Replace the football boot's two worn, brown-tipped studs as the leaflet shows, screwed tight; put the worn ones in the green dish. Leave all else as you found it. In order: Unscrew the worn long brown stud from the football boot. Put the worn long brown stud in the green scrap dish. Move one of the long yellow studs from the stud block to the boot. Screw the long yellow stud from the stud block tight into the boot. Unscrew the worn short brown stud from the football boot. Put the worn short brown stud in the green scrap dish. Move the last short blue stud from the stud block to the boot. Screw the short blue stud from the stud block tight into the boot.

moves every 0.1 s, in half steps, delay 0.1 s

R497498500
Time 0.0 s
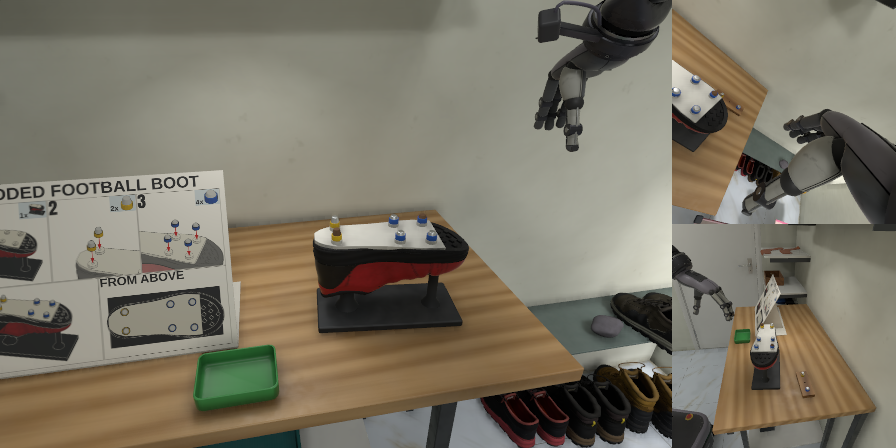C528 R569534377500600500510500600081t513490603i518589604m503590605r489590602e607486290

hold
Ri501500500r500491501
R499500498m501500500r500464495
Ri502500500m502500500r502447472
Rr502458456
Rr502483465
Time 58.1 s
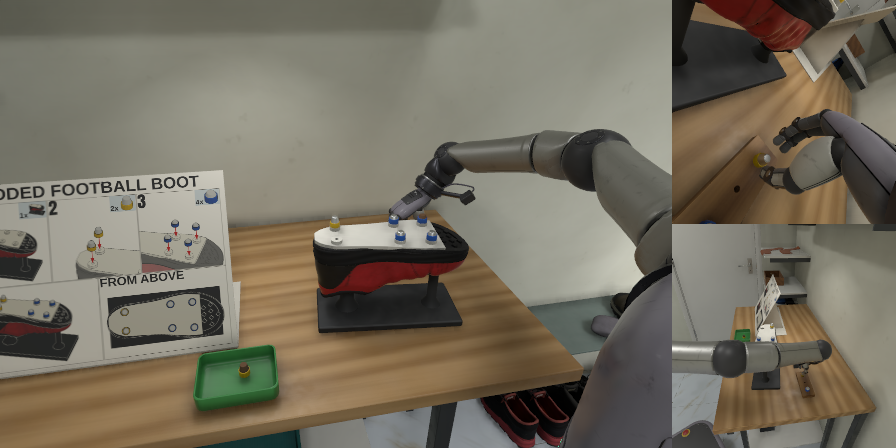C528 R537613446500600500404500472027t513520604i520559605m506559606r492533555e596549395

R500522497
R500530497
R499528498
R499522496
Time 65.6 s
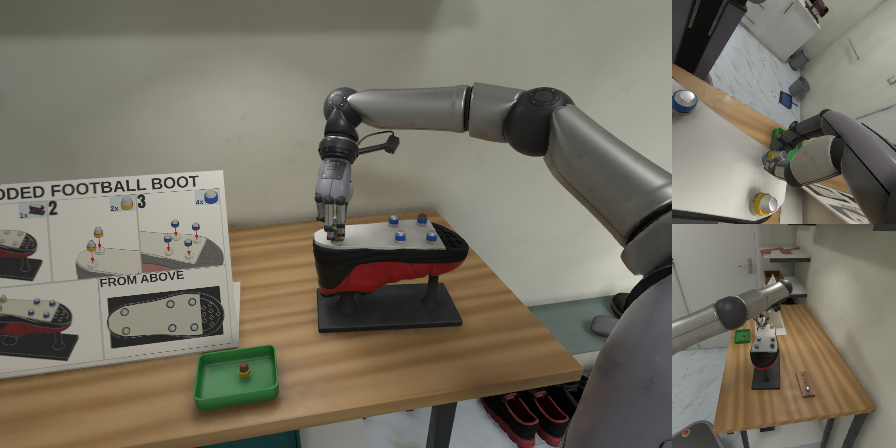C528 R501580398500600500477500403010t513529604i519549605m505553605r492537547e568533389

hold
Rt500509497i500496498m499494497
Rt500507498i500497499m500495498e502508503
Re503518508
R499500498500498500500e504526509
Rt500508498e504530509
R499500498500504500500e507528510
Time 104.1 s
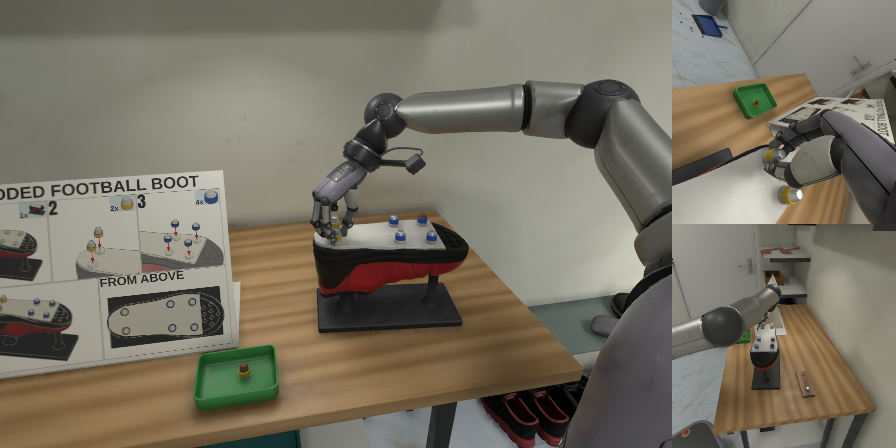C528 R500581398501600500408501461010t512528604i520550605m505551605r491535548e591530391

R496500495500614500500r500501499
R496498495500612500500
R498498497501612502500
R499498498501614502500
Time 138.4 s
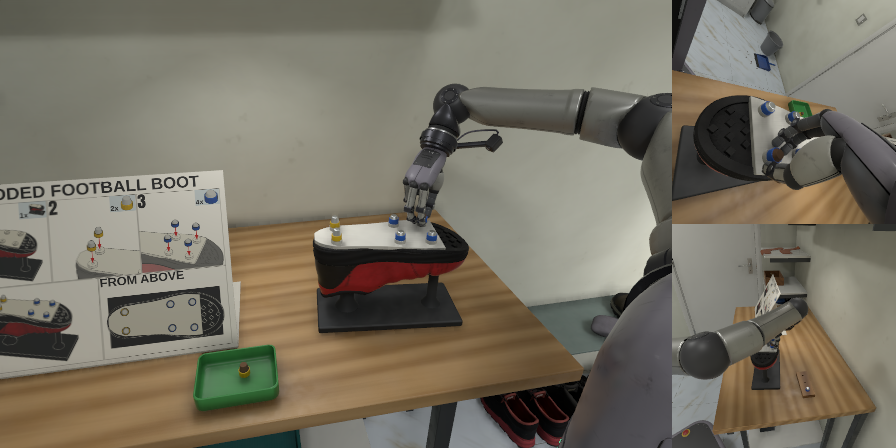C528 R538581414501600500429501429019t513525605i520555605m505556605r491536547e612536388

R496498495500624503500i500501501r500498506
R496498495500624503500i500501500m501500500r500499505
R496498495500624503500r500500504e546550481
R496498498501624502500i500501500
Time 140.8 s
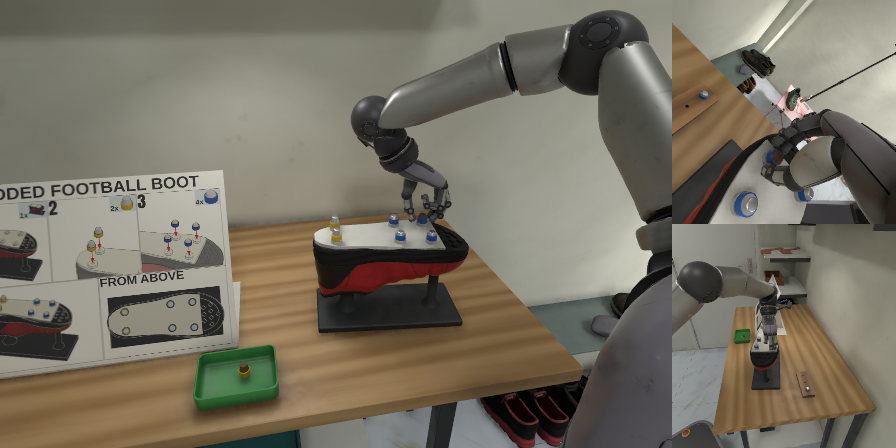C528 R538581414500600500599500511022t513522604i520557605m506556605r492534555e576511378

Rt500505500i500494500m500495500
Rt500505500i500495500
Rt500503499i500498499
Rt501507497i499498498m499496498r500500498
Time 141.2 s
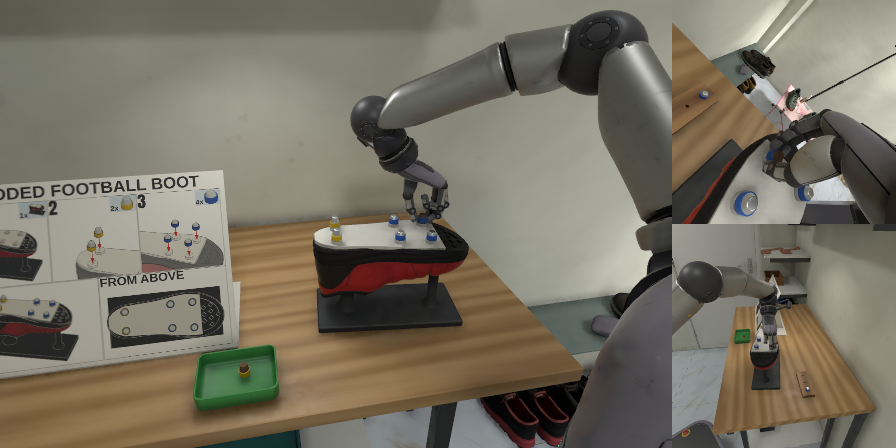C528 R538581414500600500599500511013t513527605i520551606m506553606r492534555e576511378

R499500498500498500500t501509496i499497498m499495497e498494494
R500498497500482500500t501509497r500500498e495482484
R499498496500462500500i499496499m500495498r500500498
R499498496500428500500r500500498
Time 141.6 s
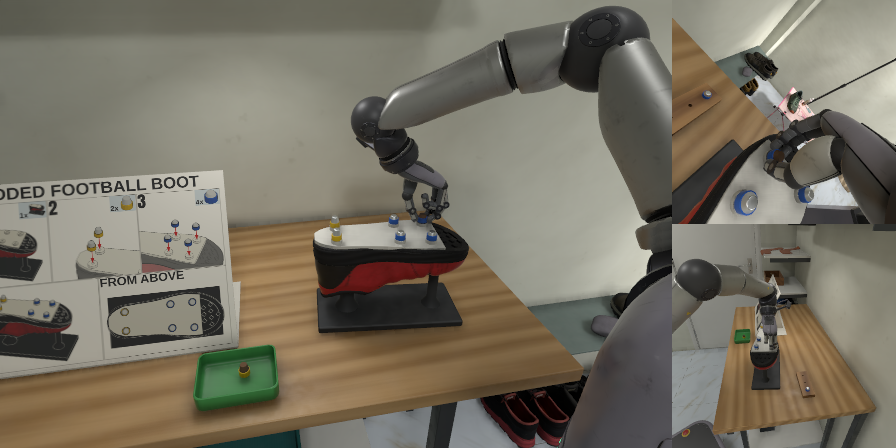C528 R538581414500600500598500521011t513528604i520550605m505552605r492534553e576509376

R500498497500400500500t499509498r500500498e559476489
R500496497500382500500e585482494
R499496496500376500500t499511497i500496499r500500498
R500498497500376500500t499512496i500495499m500495498r500500498e612504499
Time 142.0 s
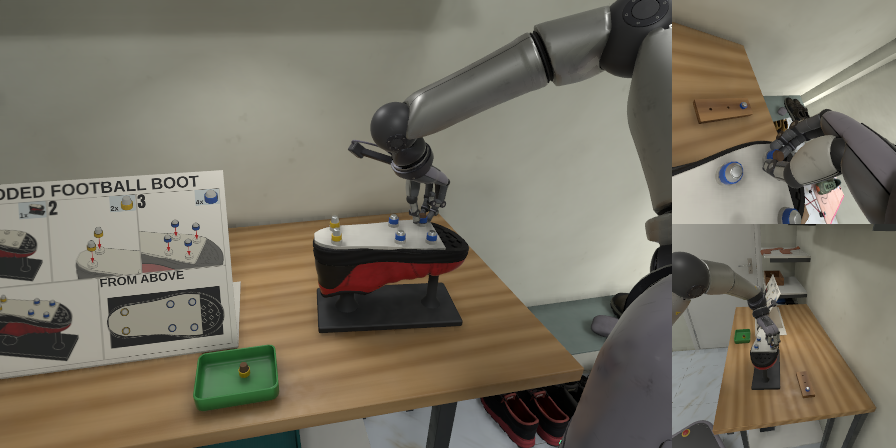C528 R538581413500600500571500570011t513527604i519550605m505551605r492534551e584506374

R502498496501376502500t499514496m500494498r500501498
R502498496501374502500r500501498e630540508
R502498496500374500500t499513495e634566513
R500498497500374500500i498495498r500501498e639618529
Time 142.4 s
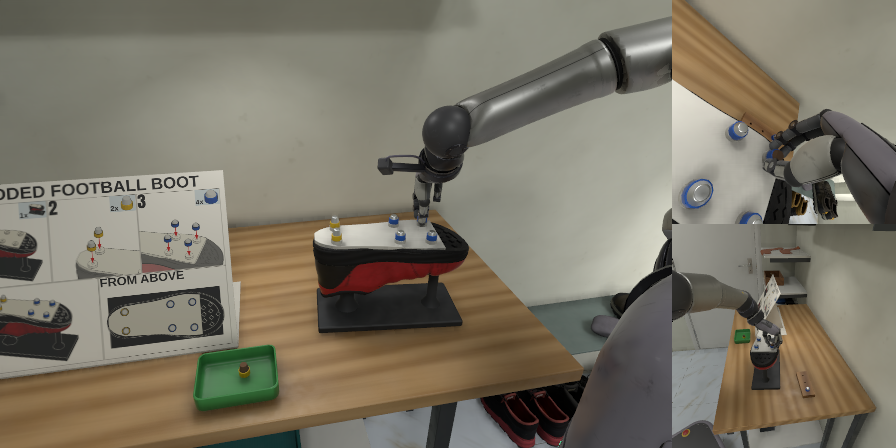C528 R538581413500600500502500600010t513528604i520550605m505552605r492535548e604508374

R500498497500374500500e629670539
R499498498501376502500e597690537
R502498499501376502500e561660522
R503498500501376502500e530606510
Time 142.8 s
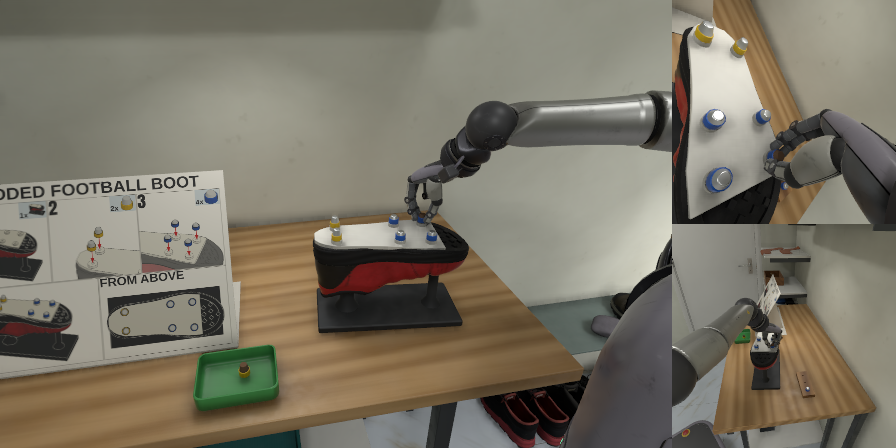C528 R538581413500600499431501573011t513528604i519550605m505552605r492536547e626533380

R503498500500374500500
R503498500500374500500
R501498502501374502500
R501498502501374502500t500512496m500492496
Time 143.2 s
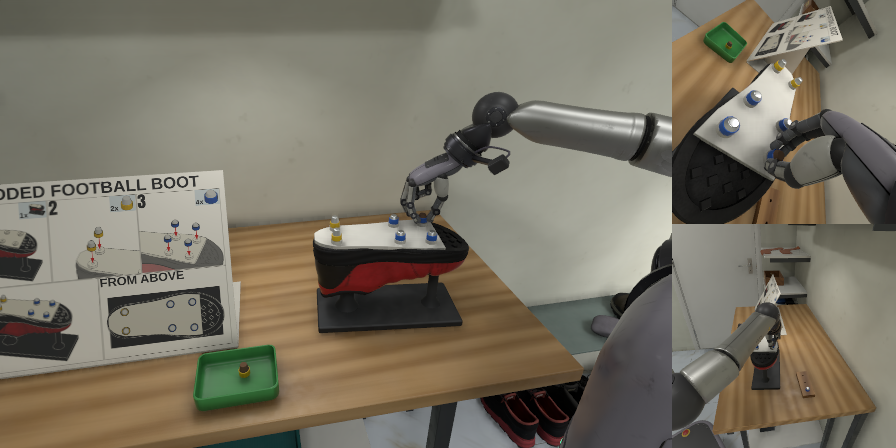C528 R538581413501600499400501504010t513529604i519550605m505552605r492536547e628545382

R498498501501372502500
R498498501500372500500
R497498500500372500500
R497498500500374500500
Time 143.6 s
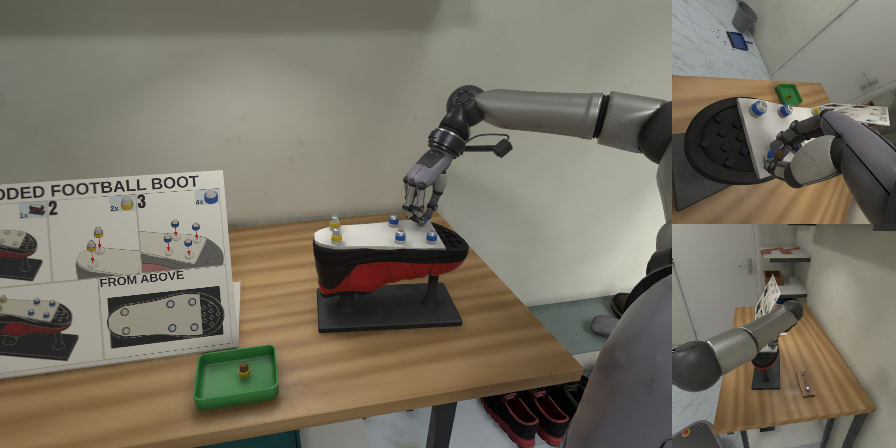C528 R539581413500600500433500426010t513529604i519551605m505552605r492536547e611535389

R497498500500380500500e391488521
R499498498499416498500
R498498497500456497500t498511496
hold
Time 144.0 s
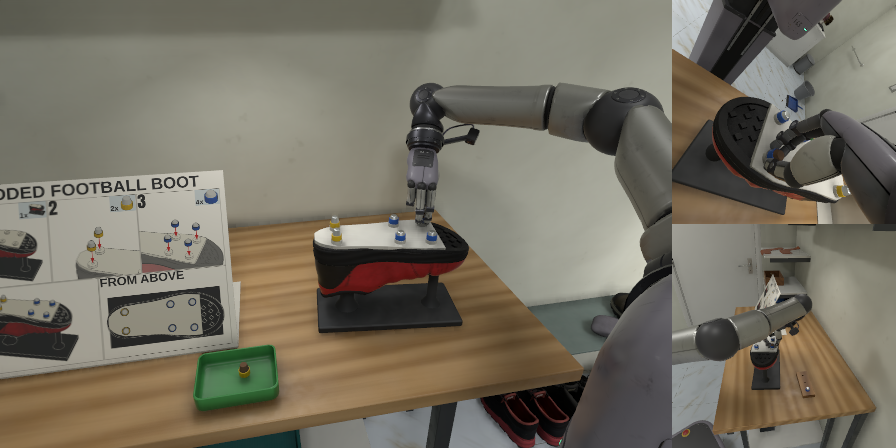C528 R538581414499600499481499402011t513529604i519551605m505552605r492536547e597534391

hold
hold
R499498498502504499500t499507498i500497499m500495498
R499498498502510499500t500503500i500499500m500498500
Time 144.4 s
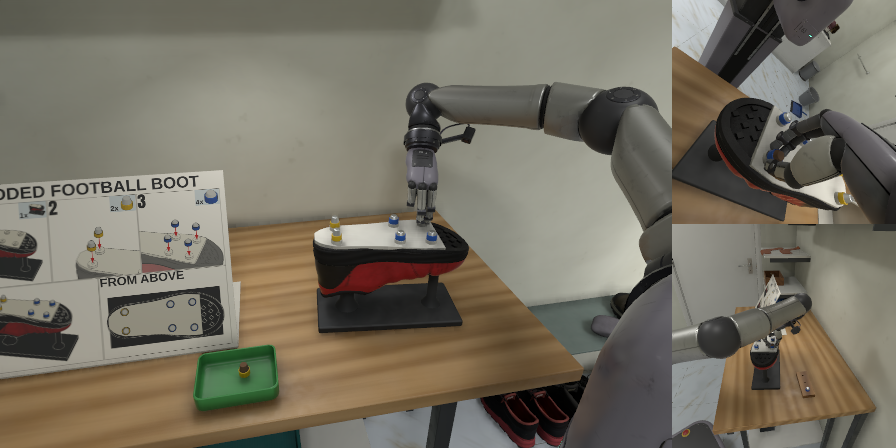C528 R538581413500600500483500401011t513528604i519550605m506552605r492536547e596534391

R499498498500526500500t500499500i500501500m500501500
R499498498500546500500t500498500i500502500m500502500
R500498497500576500500t500497500i499504500m500503500
R500498497502600499500m500503500
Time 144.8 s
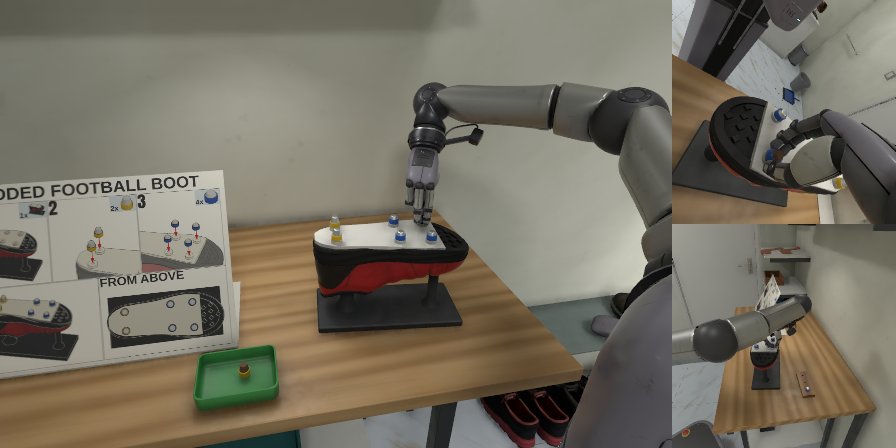C528 R538581414500600500464500407015t513526604i520552605m506554605r492536547e600534391

R500498497500616500500t500498500m500502500e605524474
R499498496500622500500i500501500
R499498496498624501500
R498498494500624503500
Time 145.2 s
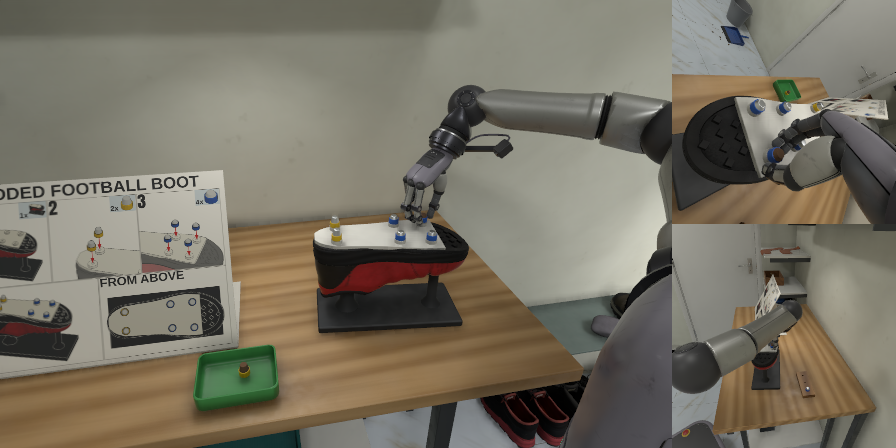C528 R539581414501600501412501452020t512524604i519555605m506556605r492536547e616537387

R496498495500624503500
R496498495500624503500m500499500e541548482
R495498496500624500500m500499500r500499503
R496498498501626502500t500499500i501501500m499500500r500499504
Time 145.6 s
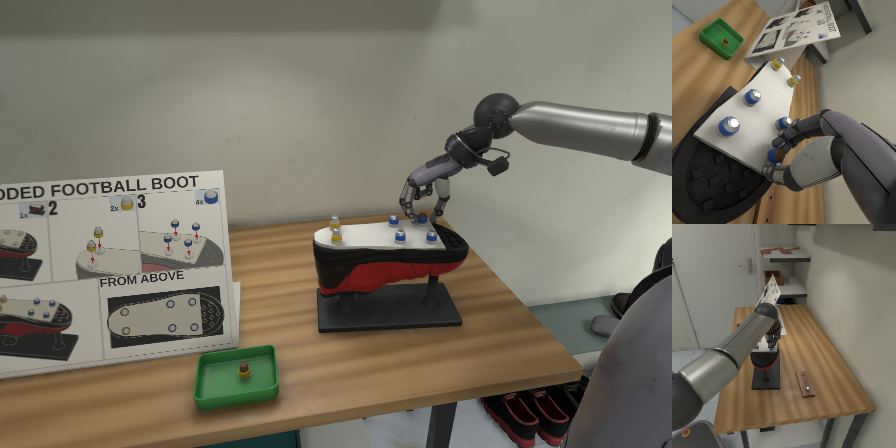C528 R539581413501600500403501526020t512524604i519555605m506556605r492536547e629544382

R496496501501626502500m500501500r500499504
R496496501501626502500t500499500r500499504e460440513
R496496501501626502500t500499500r500499504
R496498501503624500500r500499504
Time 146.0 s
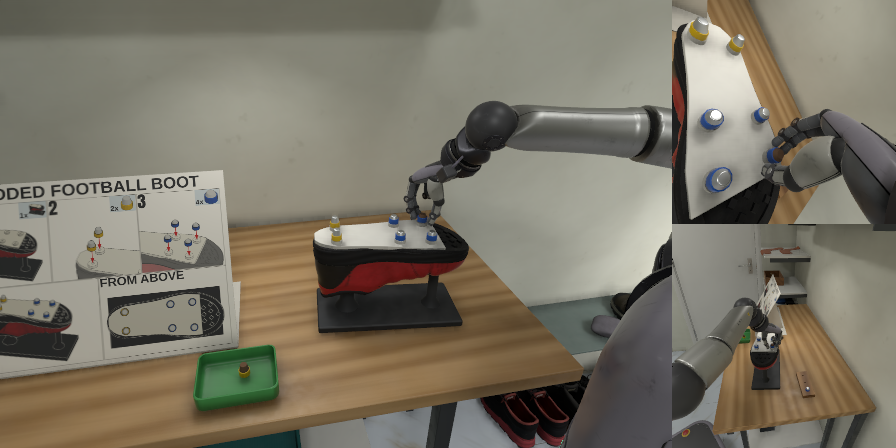C528 R538581413501600499449501586021t512523604i520556605m506557605r492534552e627540382

R496498501503624500500
R497498500503624500500
R497498500501624502500
R497498500500624500500
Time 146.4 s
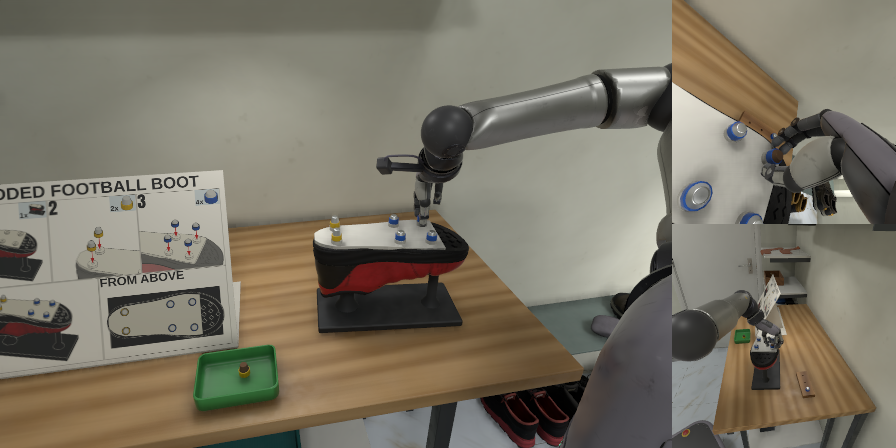C528 R538581413500600500523500597022t512522604i520556605m506557605r492534555e610524384

R499498498500624500500
R499500498502624499500e389456478
R500500497500624497500e386448460
R499496498502618499500e390452452
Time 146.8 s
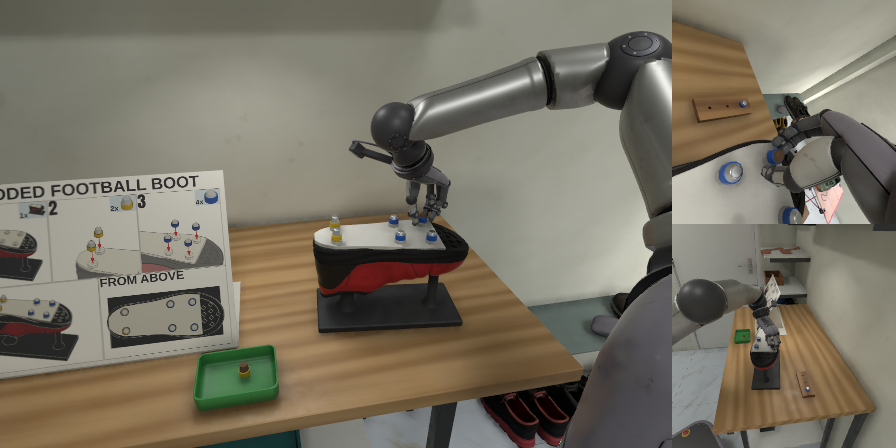C528 R538581413500600499584500554022t512522604i520556605m506557605r492534555e590517383

R497494500503582500500
hold
hold
hold
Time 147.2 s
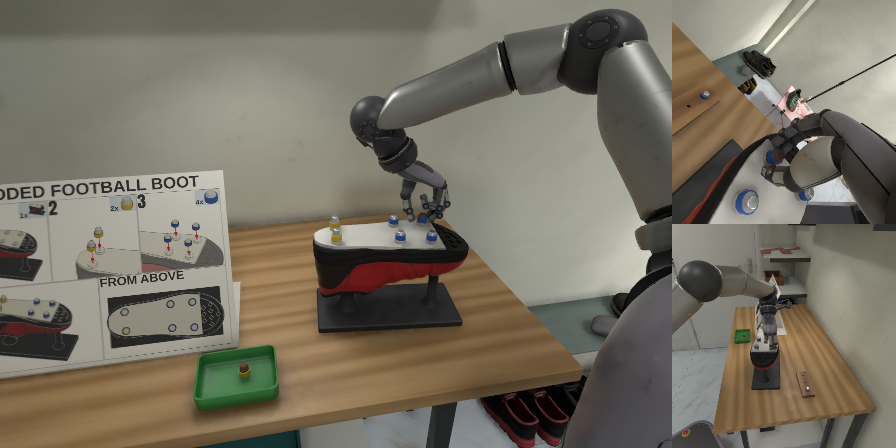C528 R538581414500600500599500511022t512522604i520556605m506557605r492534555e576511377

hold
R499498496t500504500i500496500m500496500
Ri500495500m500495500
Rt500504500i500495500m500495500
Rt500504500i500495500m500495500
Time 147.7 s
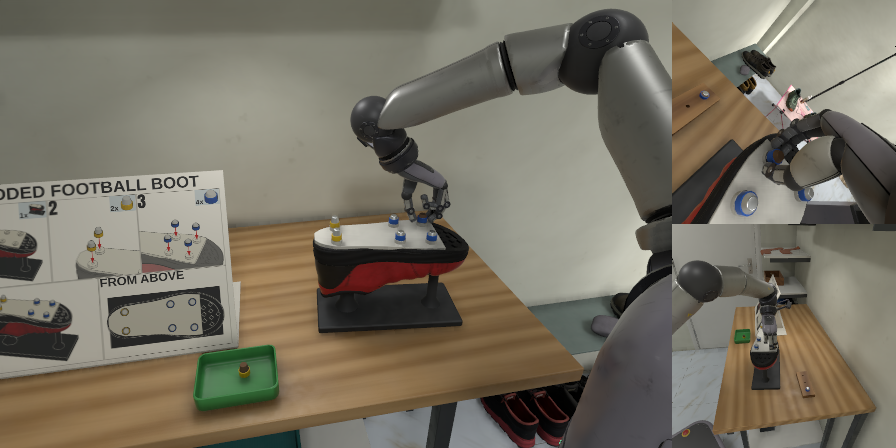C528 R538581414500600500599500511016t512525604i520553605m506554605r492534555e576511377

Rt501500500i500498500m500499500
Rt501505498i499498499m499497498
Rt501510497i499496498m499495497r500500498
Rt501511496m499494497
R499498498500498500500t500508498i499497499m500496498r500500497e495494494
R498498497500484500500i499497499m500495498e494482482
